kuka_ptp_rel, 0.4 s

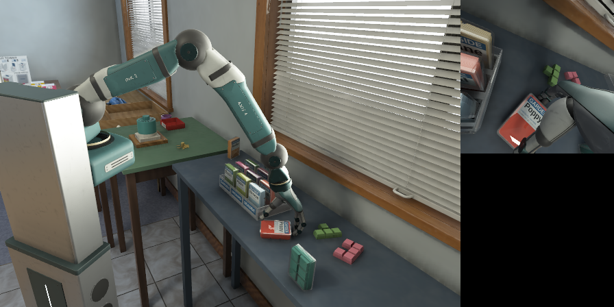R joints 70 57 90 17 0, 268 -519 39, -12 34 -93, 32 -88 -36, 96, tips 15 -9 124, 21 108 123, 4 103 125. Torso joints 777. Base. Camera -582 -727 643, 84 37 -39, 41 -91 2

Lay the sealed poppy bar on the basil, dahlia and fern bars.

PTP_REL {A1 -0.08, A2 -0.97, A3 4.45, A4 -8.15, A5 0.01}
SET_thumb({thumb_x 0.1, thumb_y -7.6, thumb_z -3.3})
SET_index({index_x 0.1, index_y 5.0, index_z -2.1})
SET_middle({middle_x -0.3, middle_y 3.8, middle_z -1.3})
